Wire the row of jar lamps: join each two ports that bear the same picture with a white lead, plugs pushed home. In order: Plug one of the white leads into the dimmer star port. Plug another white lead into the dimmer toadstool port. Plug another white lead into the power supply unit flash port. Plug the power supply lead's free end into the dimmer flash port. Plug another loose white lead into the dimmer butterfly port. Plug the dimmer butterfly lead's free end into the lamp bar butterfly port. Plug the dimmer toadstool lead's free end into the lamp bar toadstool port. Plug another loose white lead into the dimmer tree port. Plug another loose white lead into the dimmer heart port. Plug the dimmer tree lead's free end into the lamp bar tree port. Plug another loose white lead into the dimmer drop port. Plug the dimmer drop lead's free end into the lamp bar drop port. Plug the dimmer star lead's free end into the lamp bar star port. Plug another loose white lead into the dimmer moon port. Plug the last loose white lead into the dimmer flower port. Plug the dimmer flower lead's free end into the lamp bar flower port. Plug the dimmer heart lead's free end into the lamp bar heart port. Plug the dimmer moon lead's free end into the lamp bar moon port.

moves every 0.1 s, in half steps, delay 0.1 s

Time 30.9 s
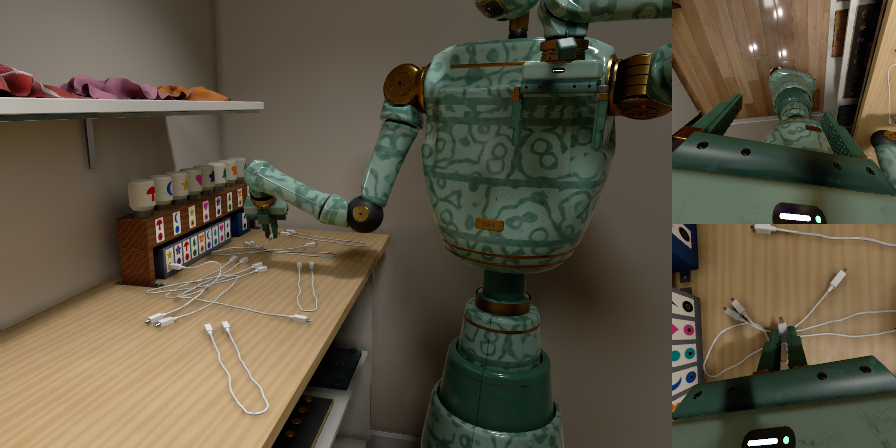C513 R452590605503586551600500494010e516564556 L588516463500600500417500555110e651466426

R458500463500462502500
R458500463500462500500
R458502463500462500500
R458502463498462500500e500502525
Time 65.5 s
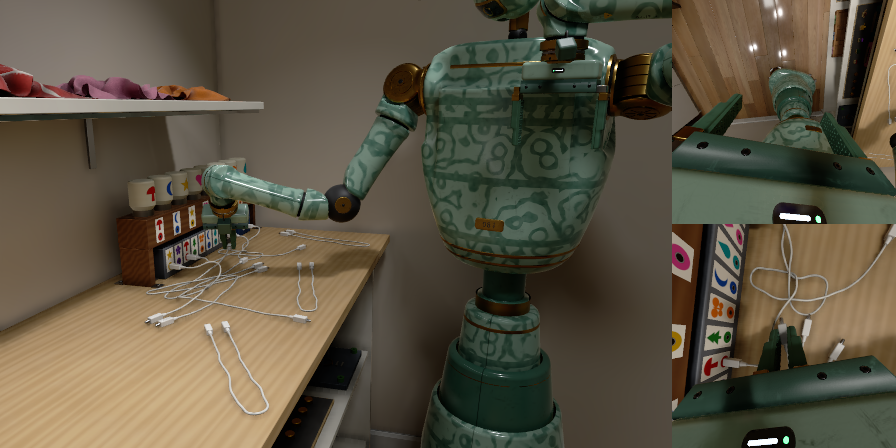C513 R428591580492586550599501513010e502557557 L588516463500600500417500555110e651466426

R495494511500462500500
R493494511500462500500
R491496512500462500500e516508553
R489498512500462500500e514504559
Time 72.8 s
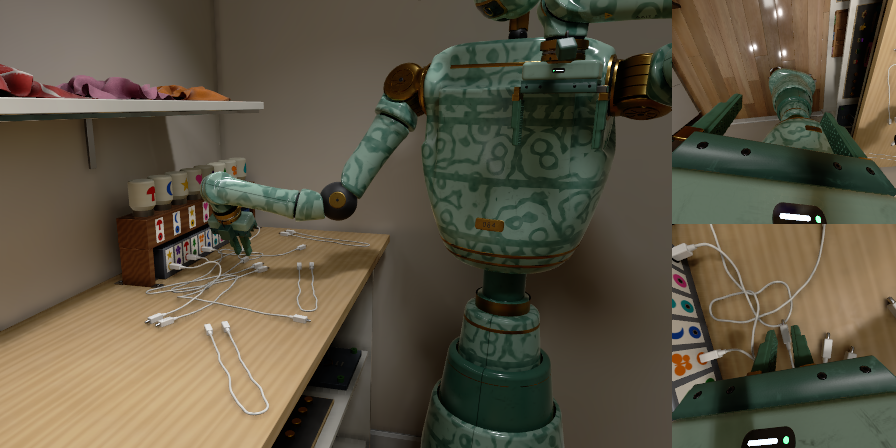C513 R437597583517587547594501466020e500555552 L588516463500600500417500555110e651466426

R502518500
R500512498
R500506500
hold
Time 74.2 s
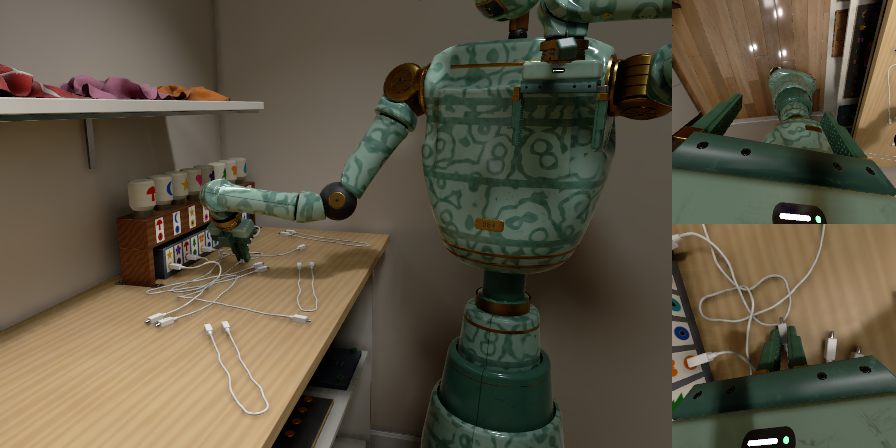C513 R437600582517587547594500465010e500555554 L588516463500600500417500555110e651466426

R489468469
R493458480500498500500
R497462503500486500500
R502470525500472500500
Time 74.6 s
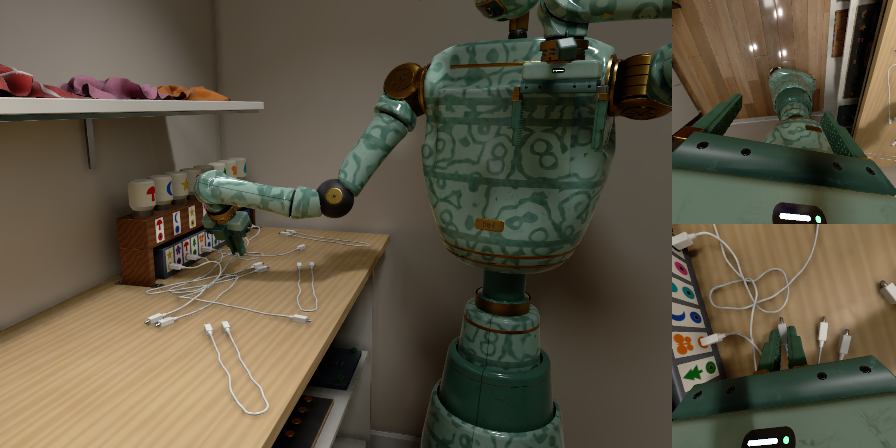C513 R435593577516587547594501467010e498553548 L588516463500600500417500555110e651466426

R506474543500464500500
R508476551502462500500
R507478555502460500500
R506478559500462498500
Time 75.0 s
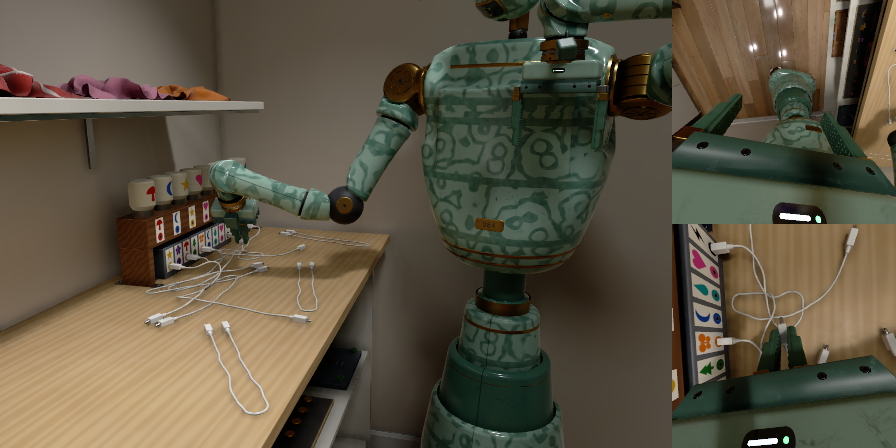C513 R436588586502586551600502493010e504558554 L588516463500600500417500555110e651466426

R505478563500464498500
R503478564500464500500
R500478566500462500500
R500478566500462500500e526504580
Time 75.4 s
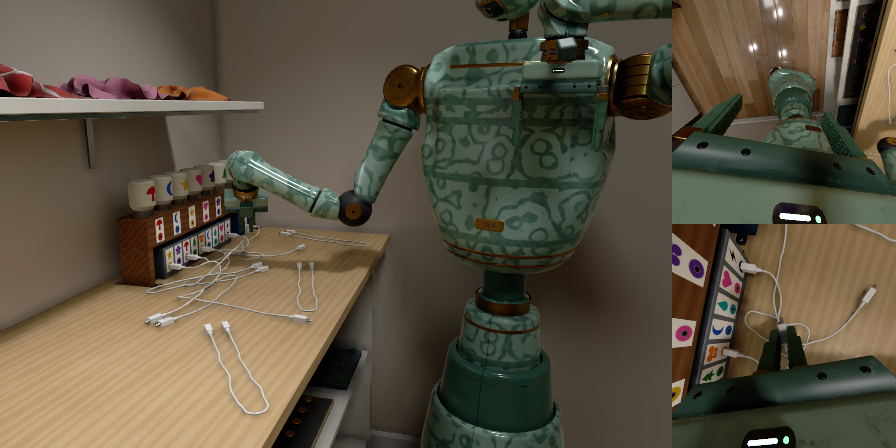C513 R437583601486586549597501526010e511563571 L588516463500600500417500555110e651466426

R500480568500464500500e527500585
R498480569500464500500
R496482569500464500500
R496482569500462500500
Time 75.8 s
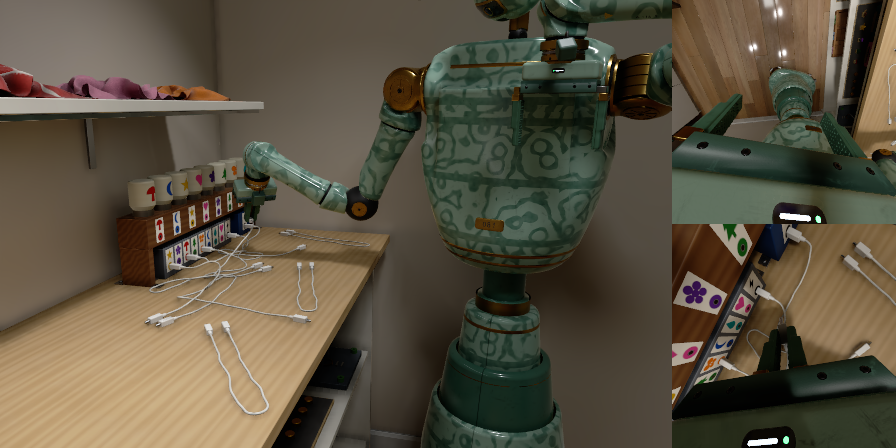C513 R436579614475586544588501548010e515562584 L588516463500600500417500555110e651466426

R494484566500462502500
R494488566500464502500
R492490566500464500500
R491490564502462500500e525464574
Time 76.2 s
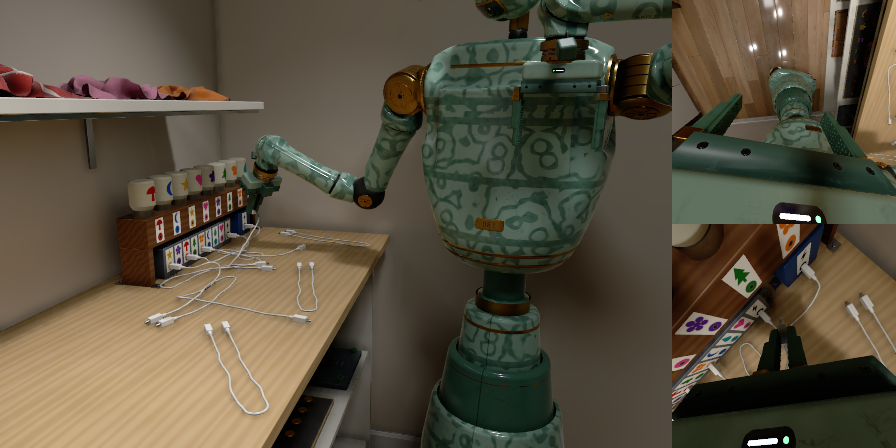C513 R435576628463586536571501571010e521558601 L588516463500600500417500555110e651466426

R491490562502462500500e527458576
R491492562500462500500e520460562
R490496557500462502500e513466546
R488498551500462502500e506470534
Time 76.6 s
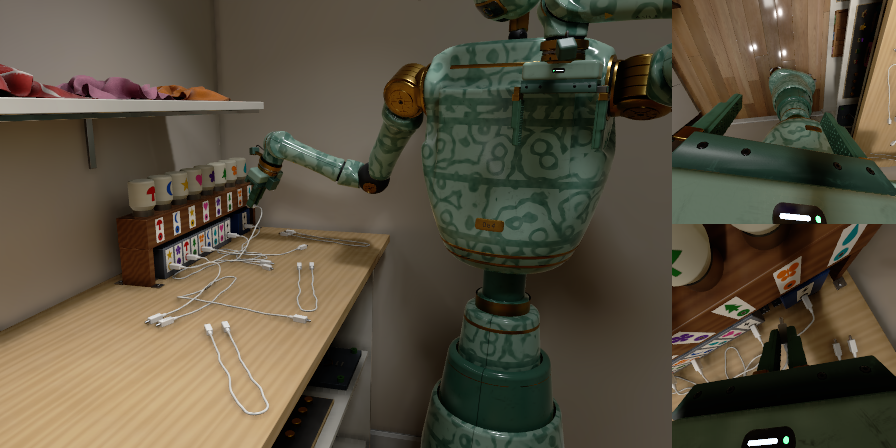C513 R432574643454586522545501590010e526548618 L588516463500600500417500555110e651466426

R487498544500462500500
R487498536502466500500
R492500523502480500500
R498498508
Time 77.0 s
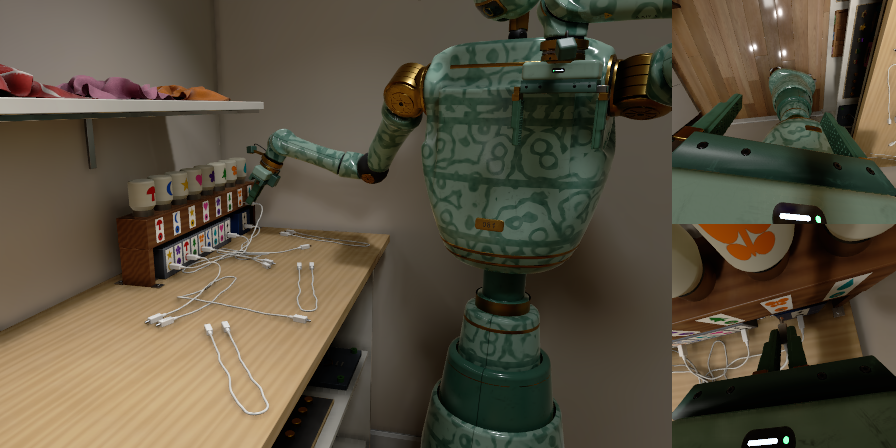C513 R430574650450586512524500597010e525544623 L588516463500600500417500555110e651466426

hold
hold
hold
hold
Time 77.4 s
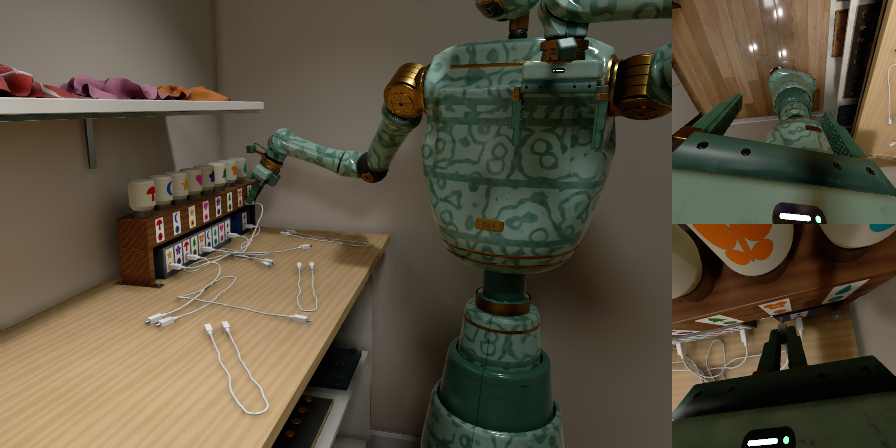C513 R430574650450586512523500597010e525543623 L588516463500600500417500555110e651466426

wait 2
R496502501
R491502502
R487502503
R485500503
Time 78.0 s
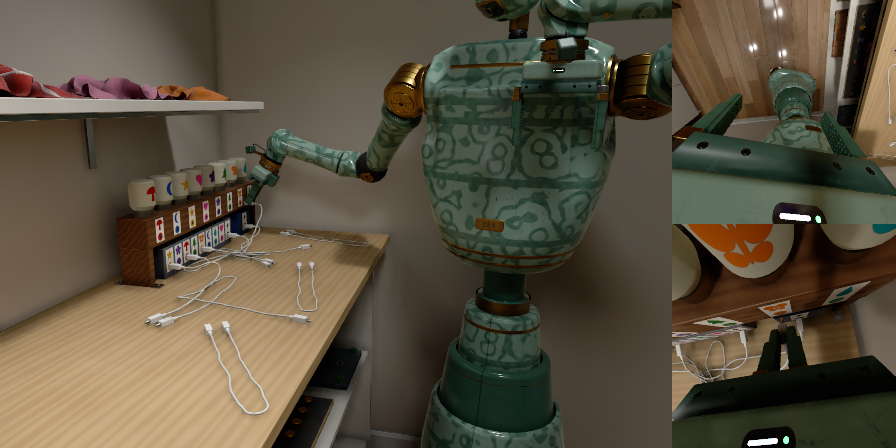C513 R429575651450586512523500597010e524543623 L588516463500600500417500555110e651466426

R485498503
R483500504
R478500505500498502500
R476500505
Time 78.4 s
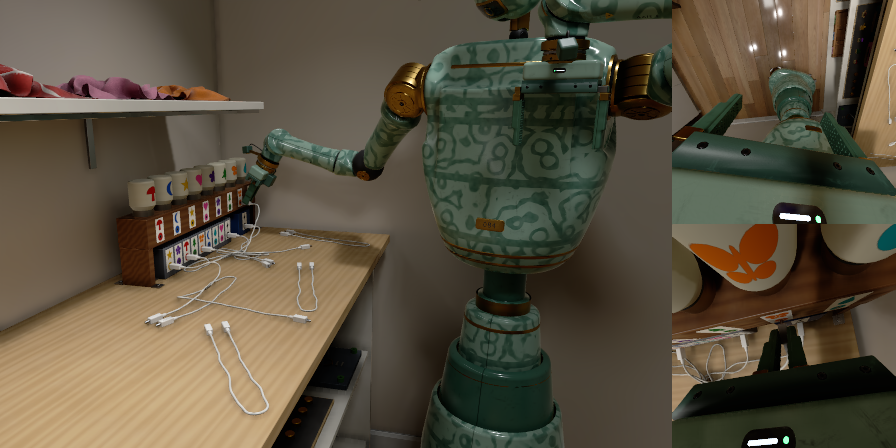C513 R427575651451586512523500597010e521541623 L589516463500600500417500555110e651466426

R478500505501500506500
hold
R494500501501500504500
R502500499501500502500
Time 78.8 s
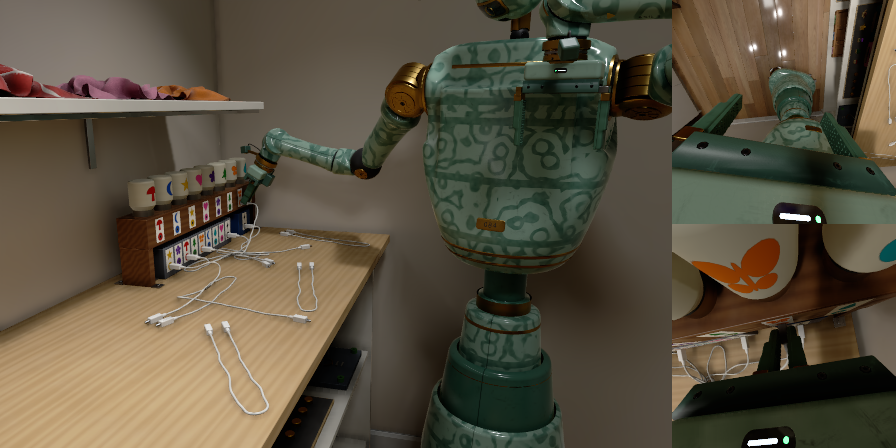C513 R425575652451586511522501597010e520541623 L589516463500600500417500555110e651466426

hold
R502500499
hold
hold
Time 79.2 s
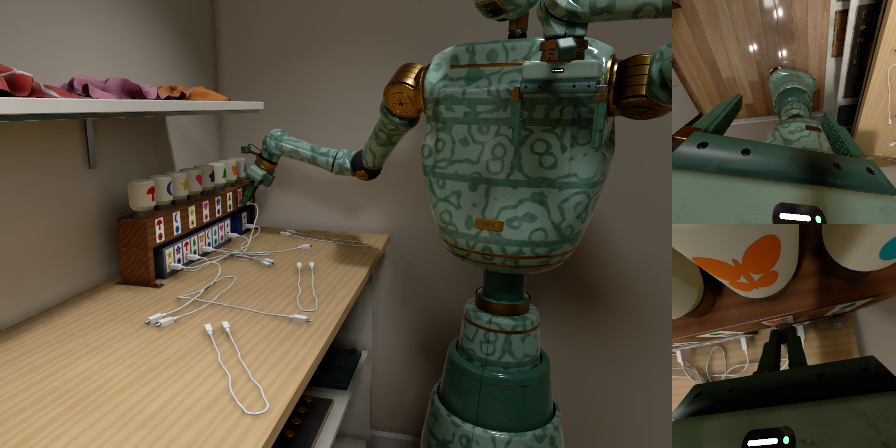C513 R425575651450586512523500597010e521541623 L588516463500600500417500555110e651466426

R502500499
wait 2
R505500497498500500510
hold
R502498499
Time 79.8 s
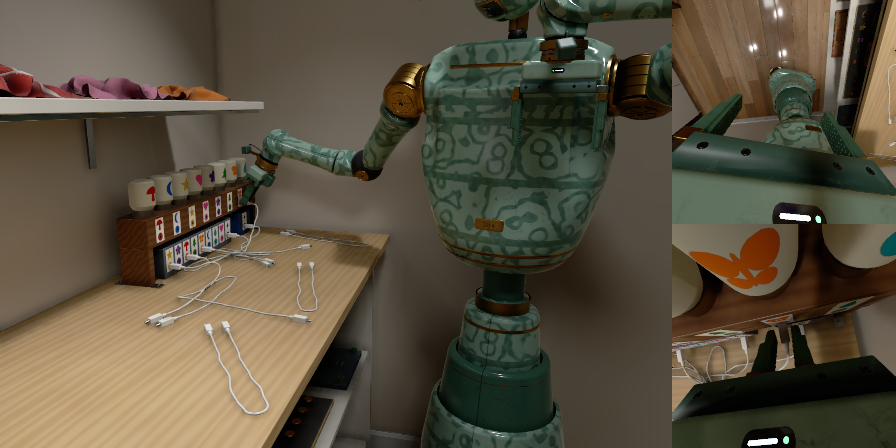C513 R426575651450586511523501597020e521542623 L588516463500600500417500555110e651466426

hold
R506488499
R517466498
R524462494502508500500
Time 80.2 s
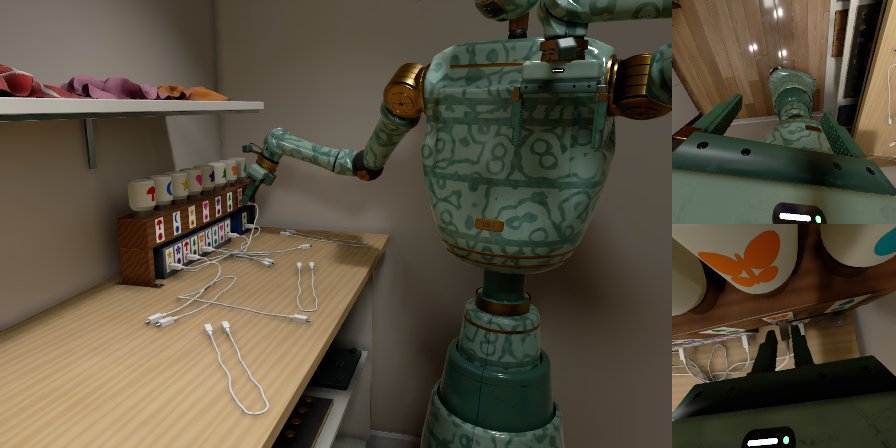C513 R427573651450586511523501597020e522542623 L588516463500600500417500555110e651466426

R527476490502522500500
R528492488500534500500
R528498488498538500500
R530500487499540498500
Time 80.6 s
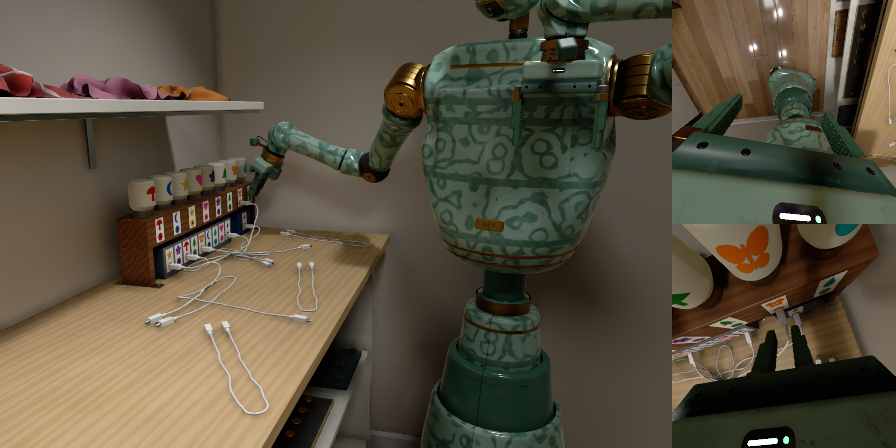C513 R433568649452585521540500592020e526543623 L588516463500600500417500555110e651466426

R533500483500540498500
R533502483500538500500
R533510481500538500500
R533514481500538500500
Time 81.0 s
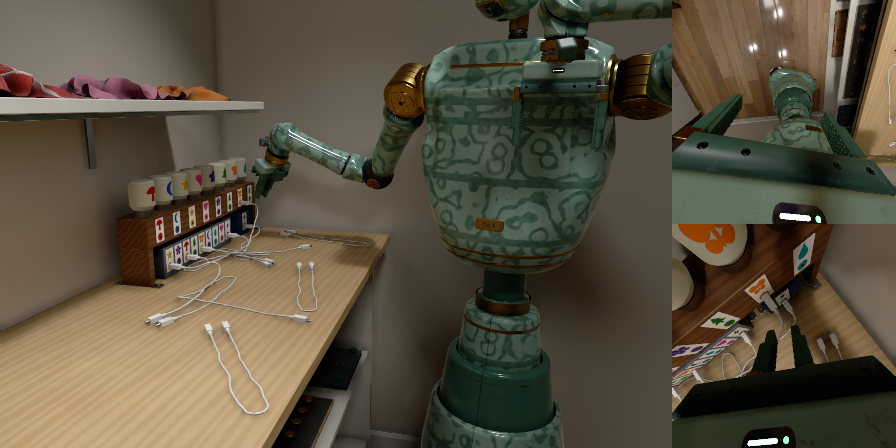C513 R440569645460586533565500576020e529547620 L588516463500600500417500555110e651466426

R531514481498538500500
R532514479499538498500
R534514477500538498500
R534512477500538500500
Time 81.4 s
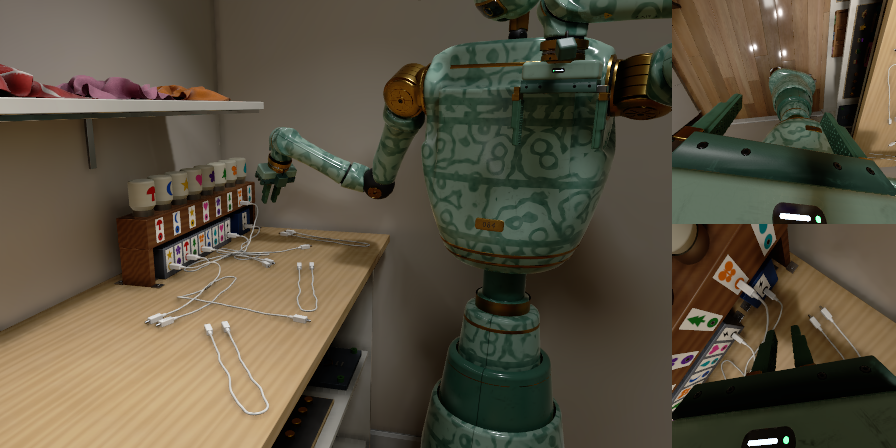C513 R447572641472586542584500555020e529553613 L588516463500600500417500555110e651466426

R534514477498540500500
R532514477499540498500
R532516477500538498500
R532516477500538500500
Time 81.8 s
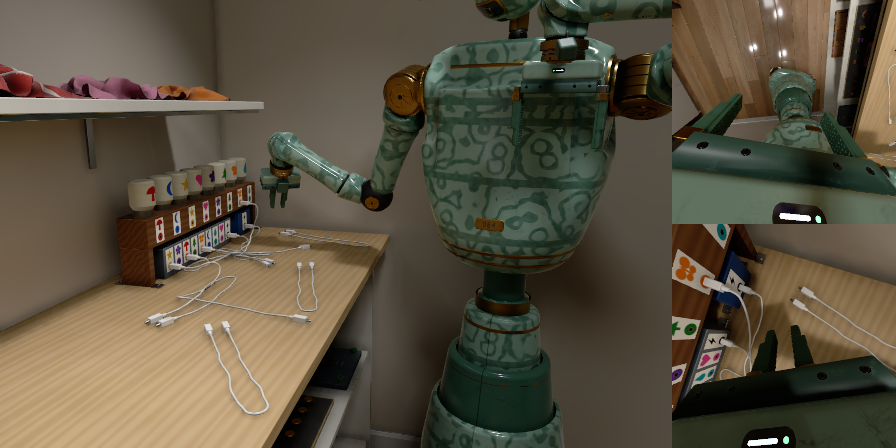C513 R454575636485586548596501528020e526560601 L588516463500600500417500555110e651466426

R532516477500538500500
R533516475500538498500
R530518477500538498500
R528520476500538500500
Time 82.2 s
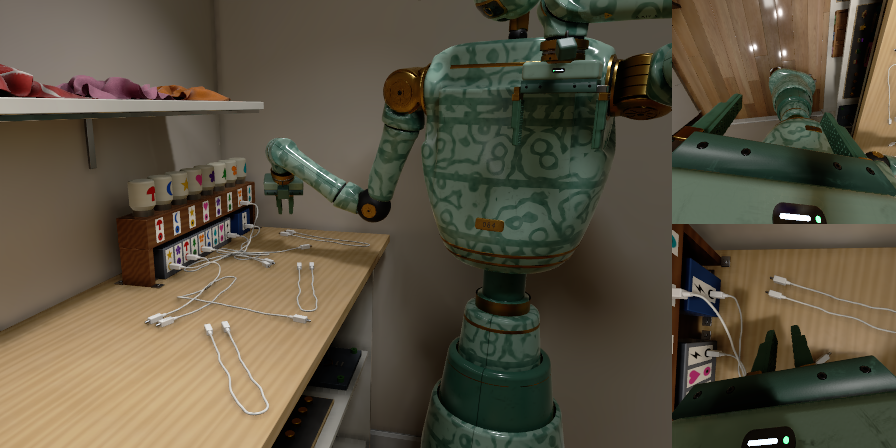C513 R462579631501586550600501496020e523565585 L588516463500600500417500555110e651466426

R528520476500538500500e489506452
R526520478500538500500
R524520477500538500500
R524520477500538500500e474496436
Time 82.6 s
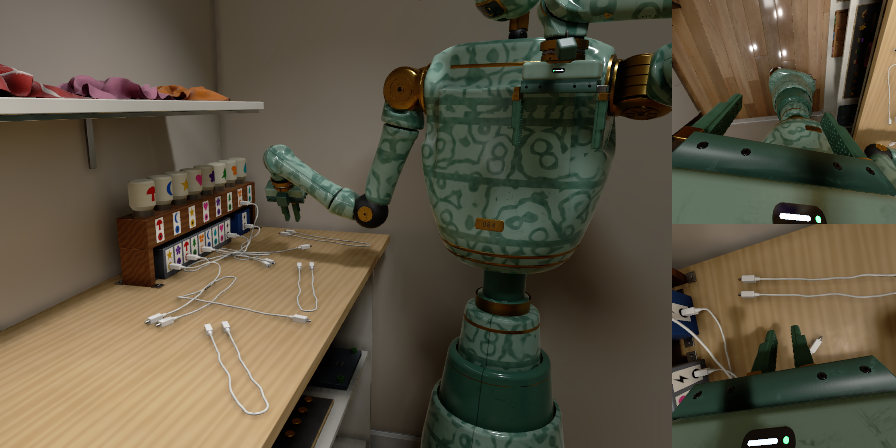C513 R467583626513587548596501471020e521566577 L588516463500600500417500555110e651466426

R522520479500538500500e471492435
R520522478498538500500e471490443
R518520478500538500500e471488452
R517520480500538500500e472484456
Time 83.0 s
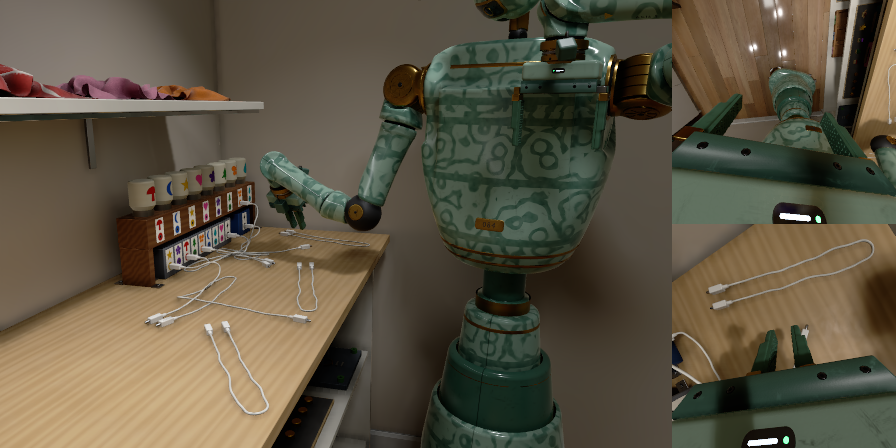C513 R471588621526587542584501445020e516565564 L588516463500600500417500555110e651466426

R515520481500540500500e468482461
R513518482500538500500e465480465
R510516484500536500500e464478469
R507512487500528500500
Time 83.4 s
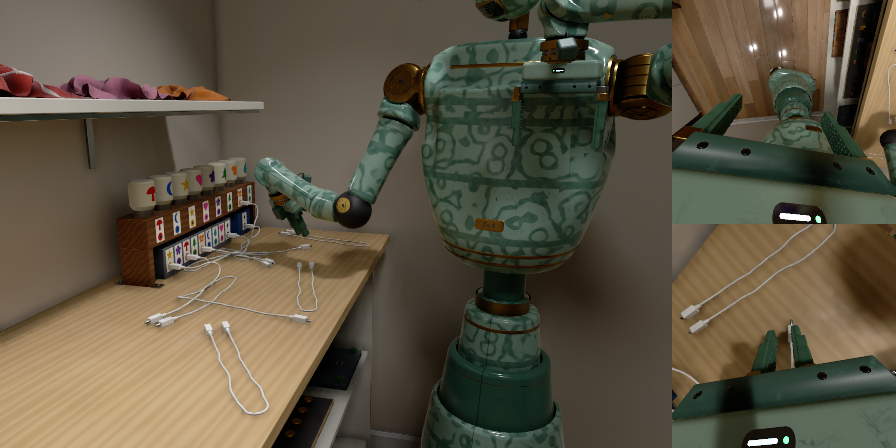C513 R475592617537587532564501423020e509561555 L588516463500600500417500555110e651466426

R504506493500514500500
hold
hold
R501512502500508500500
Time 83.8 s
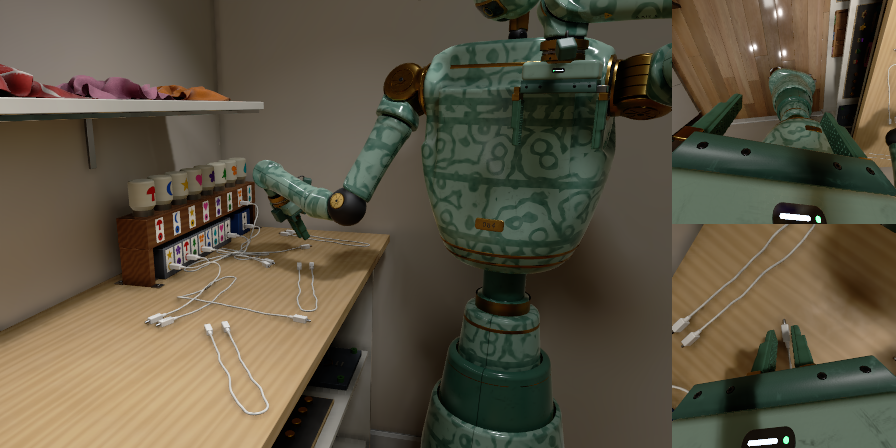C513 R475594616540587528556501417020e506559552 L588516463500600500417500555110e651466426

R501524502500516498500e484490498
R502526500e488492497
R500524500
R500518500
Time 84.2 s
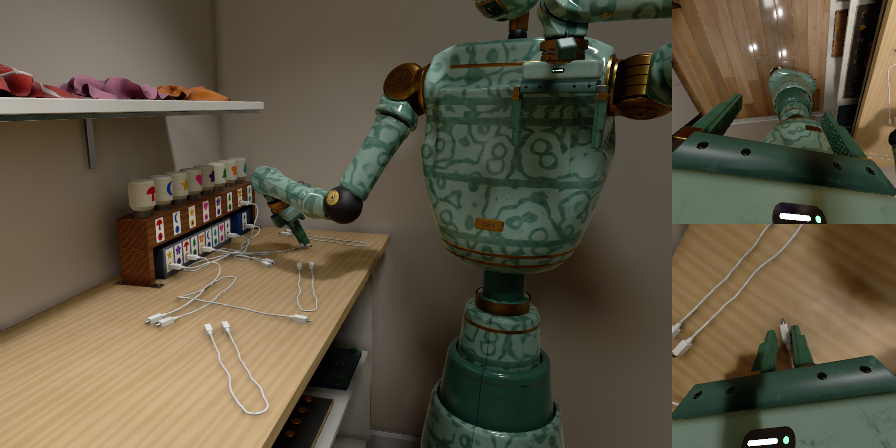C513 R476598616543587525550500413020e504557552 L588516463500600500417500555110e651466426

R500512500
hold
hold
hold
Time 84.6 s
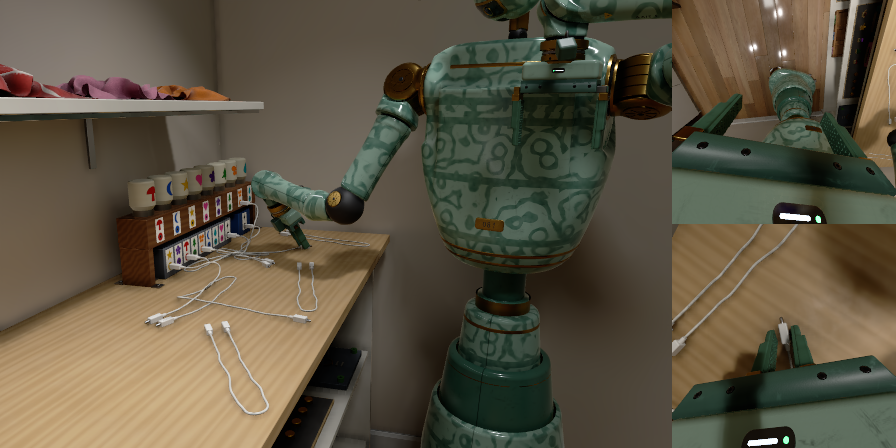C513 R475600616543587525550500413020e504558553 L588516463500600500417500555110e651466426

R500500500500500500479
hold
hold
hold
R502488500
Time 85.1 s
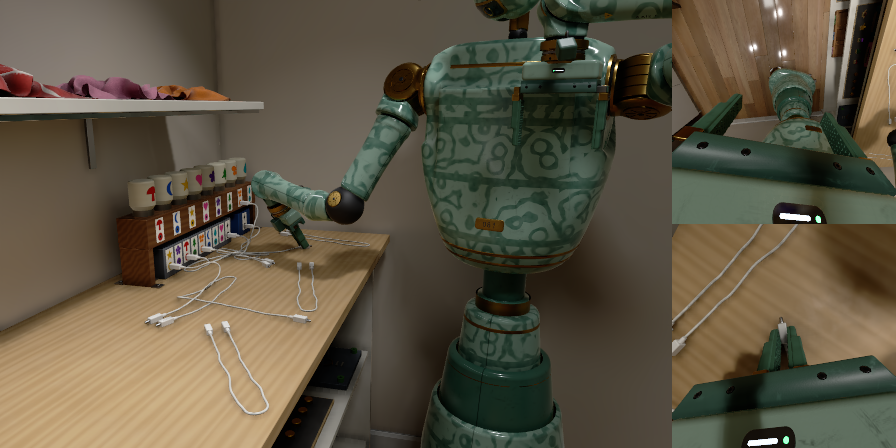C513 R475600616543587525550500413010e504558553 L588516463500600500417500555110e651466426

R501470502
R497462497500492500500
R489470485500478500500
R483478477500468498500
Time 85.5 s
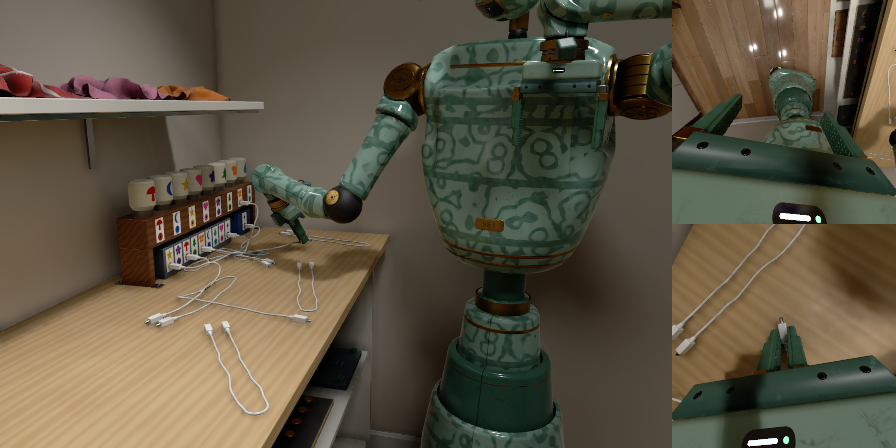C513 R475596616542587526552501415010e503557551 L588516463500600500417500555110e651466426

R480482472500462498500
R477484470500462500500e531514489
R473484467500462500500
R471482466500462500500
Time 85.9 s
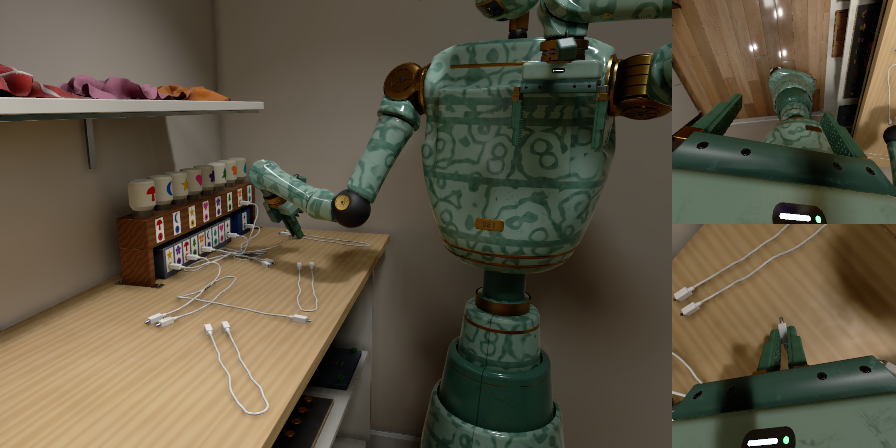C513 R471591610534586537573501431010e509559548 L588516463500600500417500555110e651466426

R470482464500464500500
R468484461500464500500
R467484459500462500500
R465484458498462500500
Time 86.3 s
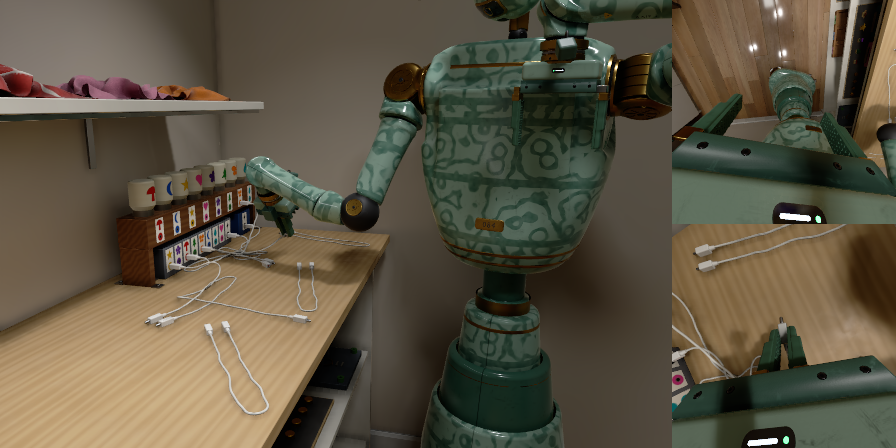C513 R464588602523586546589501454010e513560545 L588516463500600500417500555110e651466426

R463482458500464500500e510504500
R459482457500464502500e507504504
R459484457500464500500e504502501
R458484455500464500500
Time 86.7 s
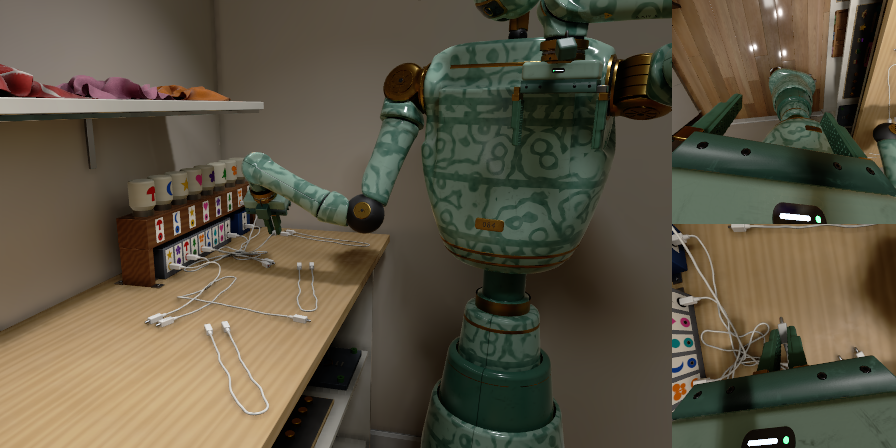C513 R455583591507586550599501484010e516561544 L588516463500600500417500555110e651466426

R456484452498464500500
R454486452498462501500
R454486454500462502500e493500511
R454486454500462500500e490500514
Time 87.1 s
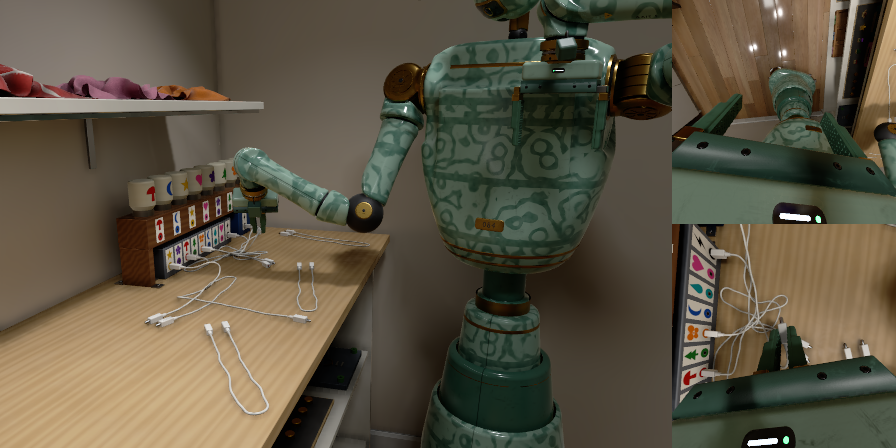C513 R446581582495586551600500509010e515561544 L588516463500600500417500555110e651466426

R454488454500464500500
R454488454500464502500
R454490452498462501500
R454490454498462500500
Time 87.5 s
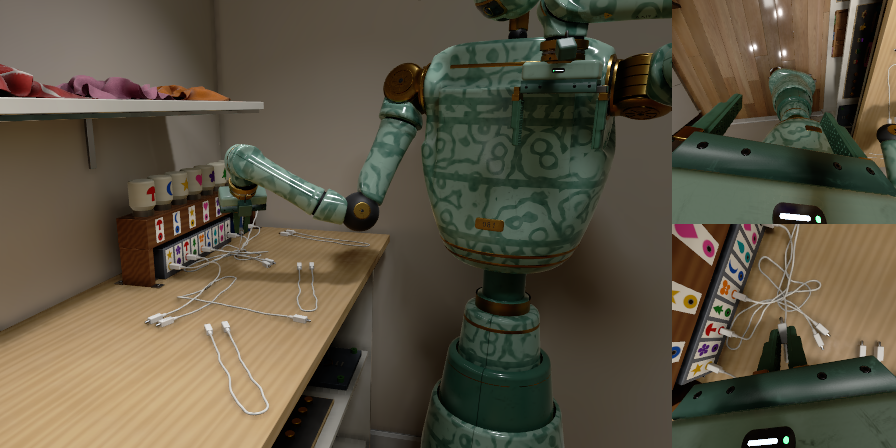C513 R436578572481586548593500536010e513560546 L588516463500600500417500555110e651466426

R452490453500464500500e477494517
R454492454500464502500
R453492456498462501500
R455492458498462500500
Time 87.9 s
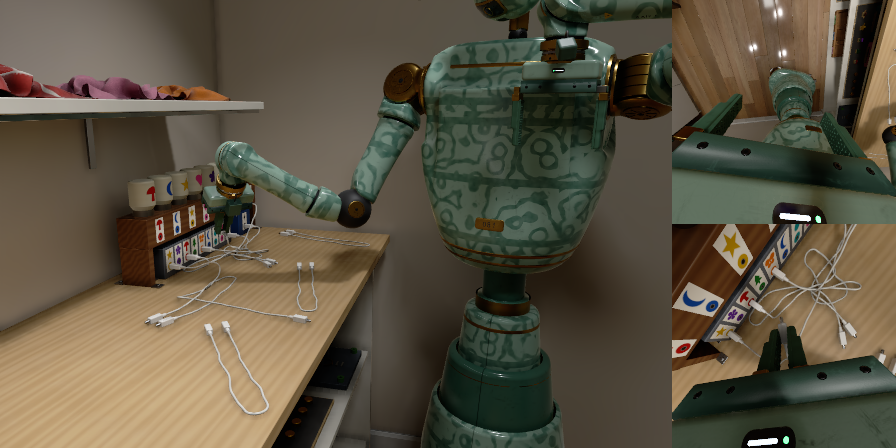C513 R426576562469586541580500560010e508559549 L588516463500600500417500555110e651466426

R455494458500462500500
R457496459500462502500
R458496461498462501500e475490527
R458496463498462501500e472488530
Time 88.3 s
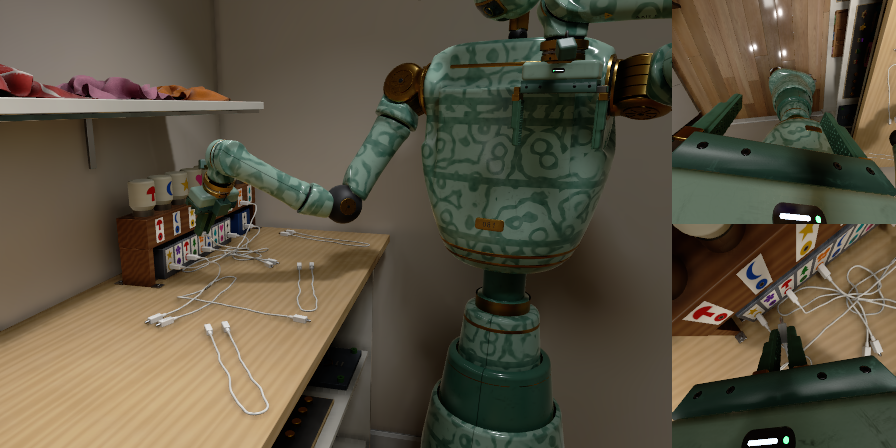C513 R416575552459586531560500580010e503557553 L588516463500600500417500555110e651466426

R460498463500462500500e473486528
R463498466500462500500
R466498469498464501500
R477498478498472501500
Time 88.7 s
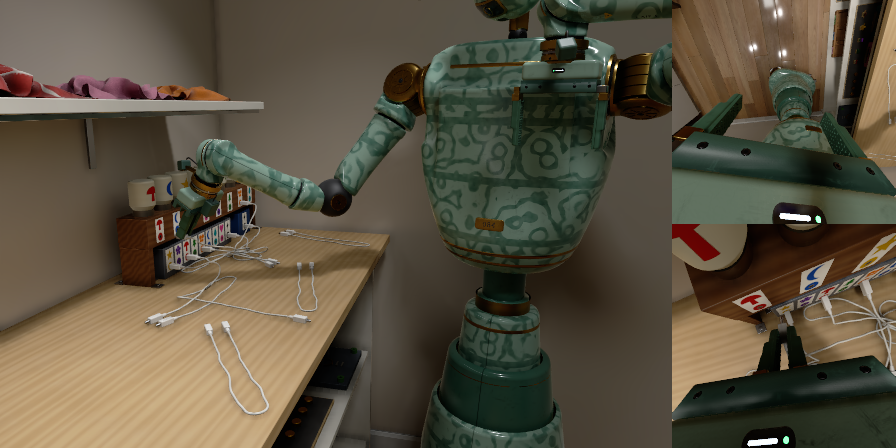C513 R407575544452586518535499594010e497554558 L588516463500600500417500555110e651466426

hold
hold
hold
hold
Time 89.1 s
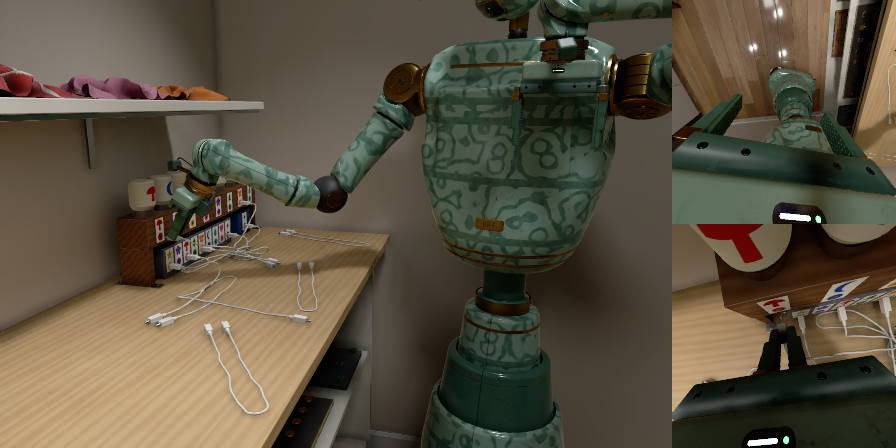C513 R404575542450586512523500597010e495553561 L588516463500600500417500555110e651466426

R494500501
R487500503
R483498504
R485498504
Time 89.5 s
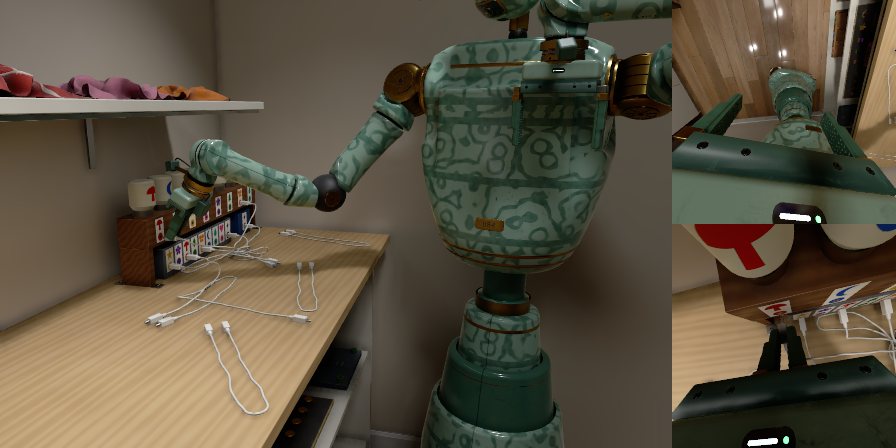C513 R402575542450586512523500597010e494552561 L588516463500600500417500555110e651466426

R485498504
R485500504
R480500505500500502500
R478502505
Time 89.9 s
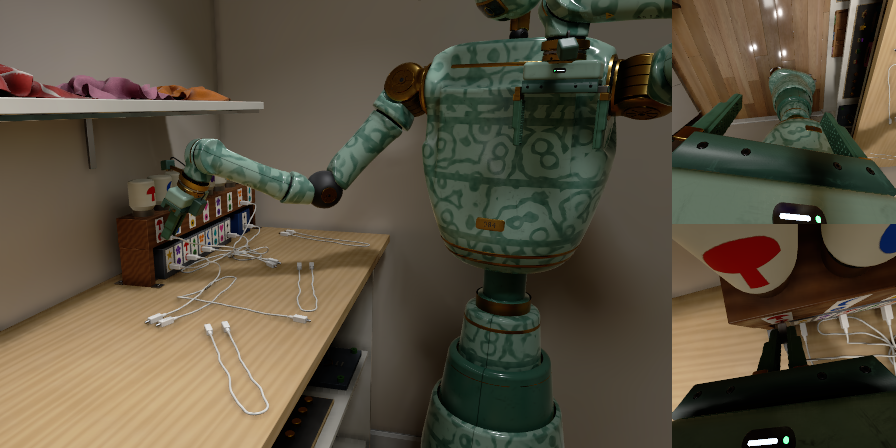C513 R400575542450586512523500597010e491550561 L589516463500600500417500555110e651466426

R483502504
R485502504
R493502502
R502500500
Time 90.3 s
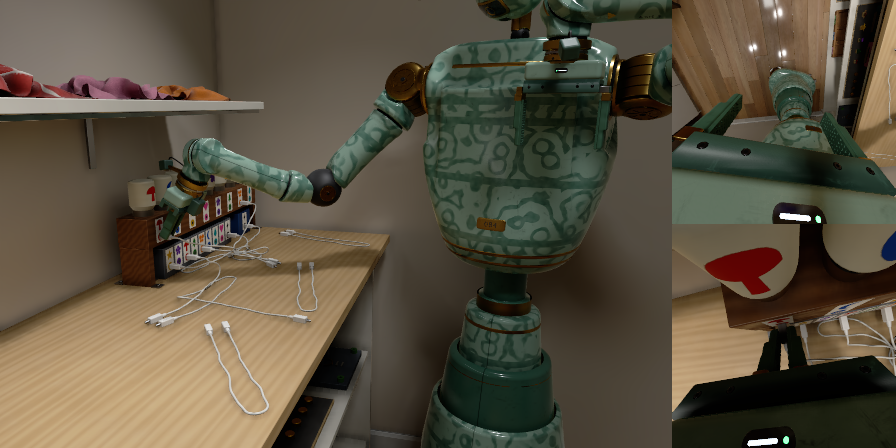C513 R399575543451586511523500597010e491549561 L589516463500600500417500555110e651466426

R502500499
R502500500
R502500500
hold
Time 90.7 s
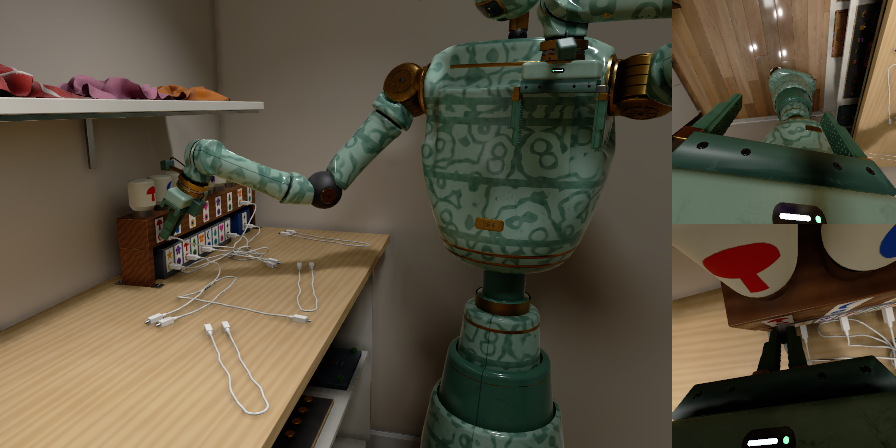C513 R399575543449585512523501597010e492550561 L588516463500600500417500555110e651466426

hold
hold
R504500499
R504500499499500498500
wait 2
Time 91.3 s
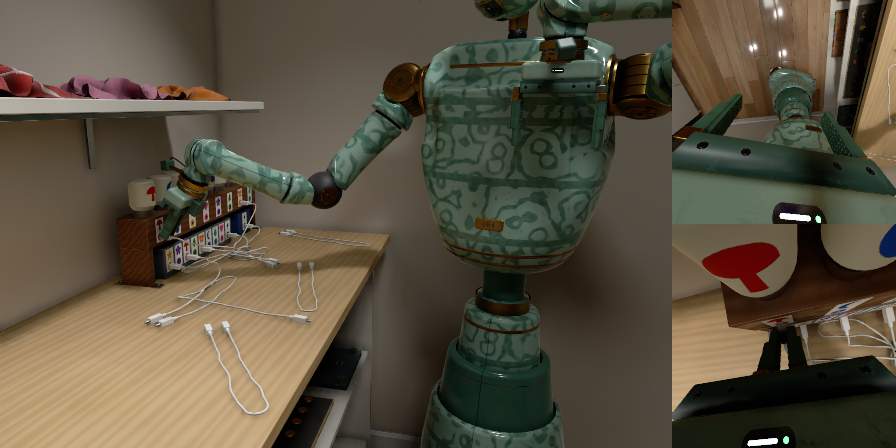C513 R399575543449585511523501597010e492550561 L588516463500600500417500555110e651466426

R504500499500500498510
hold
R504494499
R513474497
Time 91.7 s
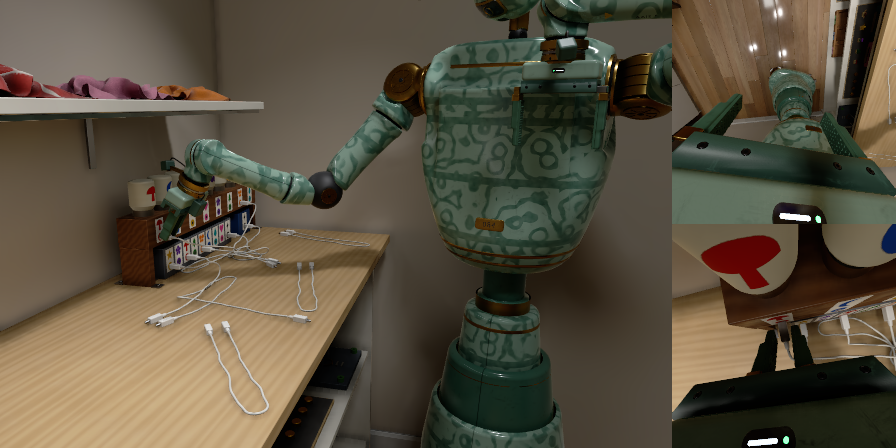C513 R400575542450586511523500597020e492550561 L588516463500600500417500555110e651466426

R520458495500498502500
R520470495500484502500
R513492497500470500500e507510529
R509502496500462500500e505508538
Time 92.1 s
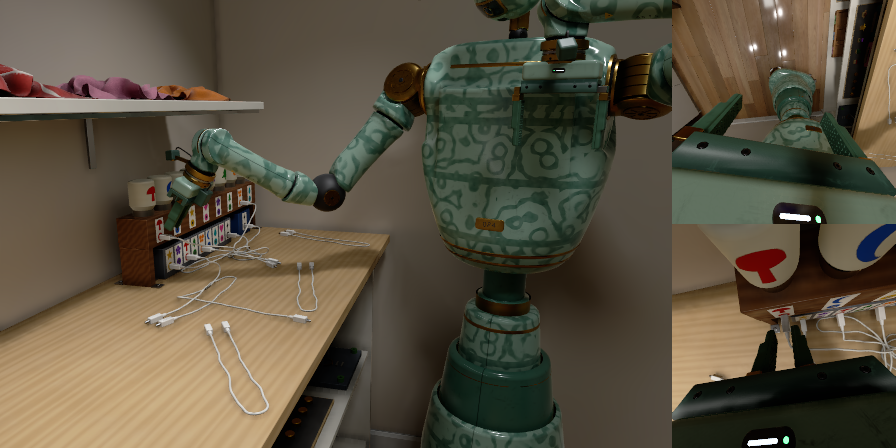C513 R404569541448585507515501599020e493551560 L588516463500600500417500555110e651466426

R505502495500462500500e503504538
R505500495500462500500
R509500504500460498500
R529510534498460500500
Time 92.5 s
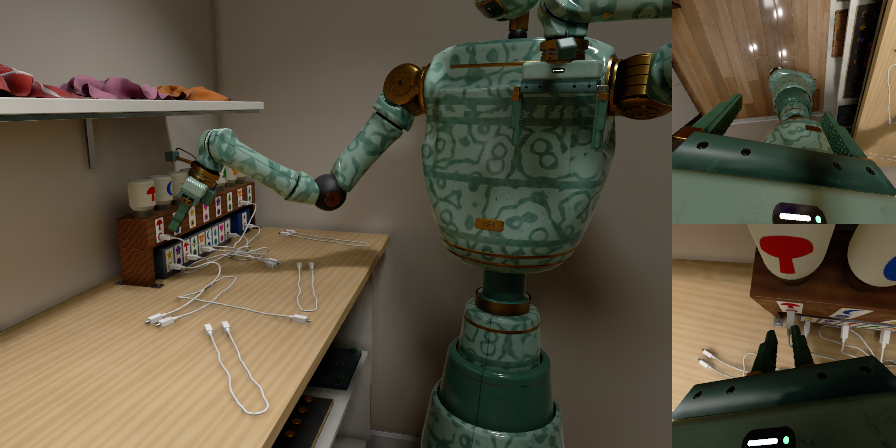C513 R405569540448585492486501599020e494553568 L588516463500600500417500555110e651466426

R549520559498460500500
R558520551500462500500
R556514524500462500500
R543508500500460498500
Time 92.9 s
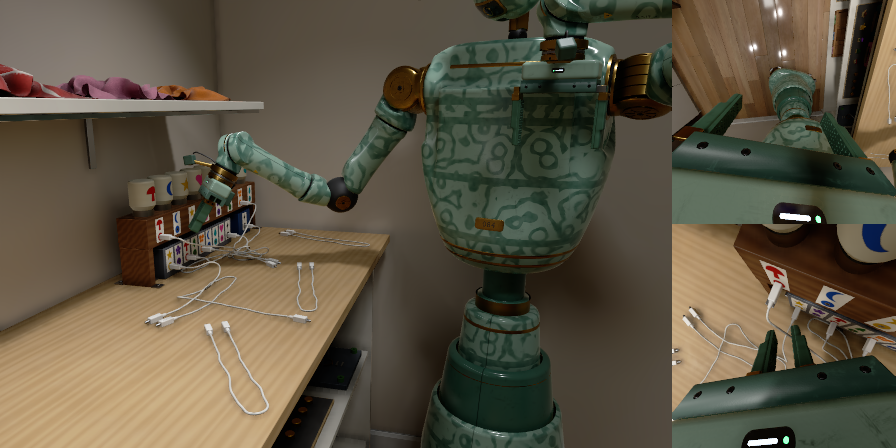C513 R415573549453585477458501591020e502556581 L588516463500600500417500555110e651466426

R533502490500460498500
R527498492500462500500
R527500498500462500500
R527500507500460500500
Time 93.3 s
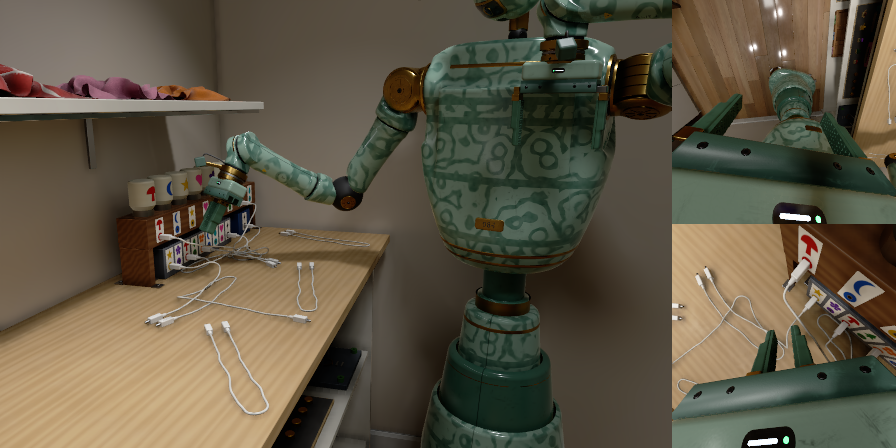C513 R423573548463585464430500572020e506556589 L588516463500600500417500555110e651466426

R528500513500460500500e505494524
R529504515500462498500e505494522
R531506516500462498500e505494524
R533508518500462500500
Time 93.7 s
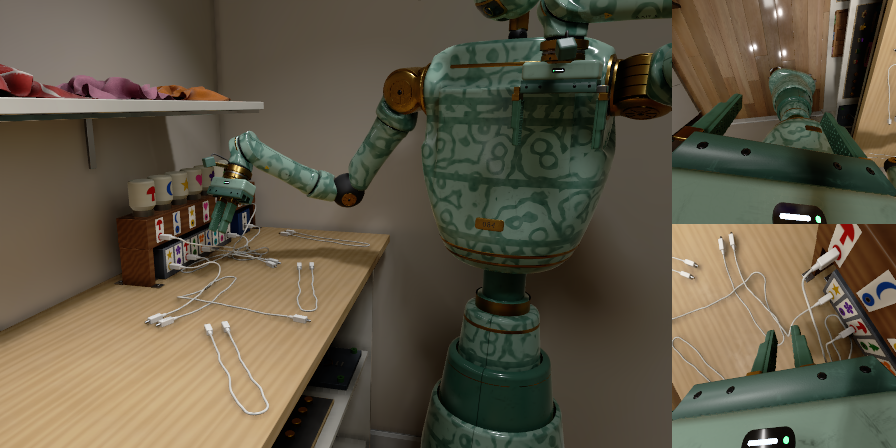C513 R429574551474586456414500552020e507555593 L588516463500600500417500555110e651466426

R531508518500462500500
R531510518500462500500
R531512518500460500500
R531514518500460500500e503492515
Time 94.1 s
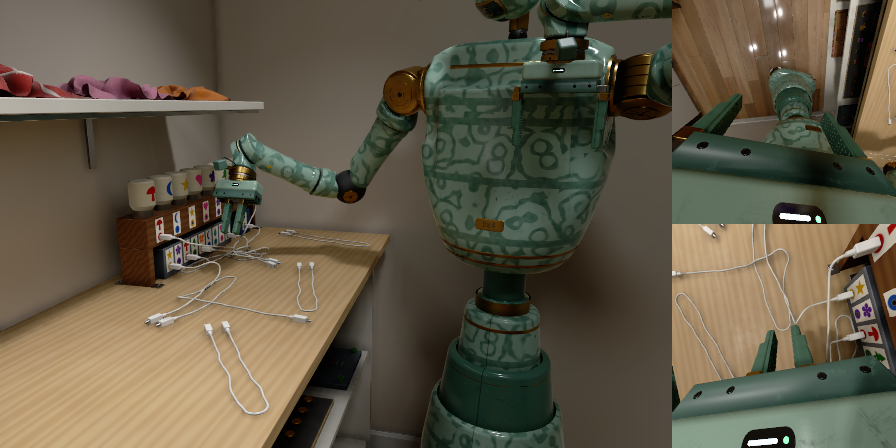C513 R435576554487586450403500525020e508554599 L588516463500600500417500555110e651466426

R530514520500462498500e501492513
R530514520500462498500
R528514521500462500500
R528514521500462500500
